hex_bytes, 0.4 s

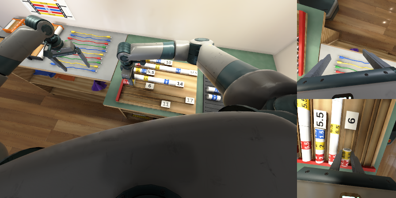R -110 679 409, 0 100 0, -19 0 -98, 32. L -444 587 453, 0 100 0, -98 0 -21, 128. Base. Head -12 68. Camera 1533, 0 93 38, 100 0 0

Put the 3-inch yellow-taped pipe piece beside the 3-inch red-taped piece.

7D97FE89A7F980E800A27800800800800800800000800800800800800
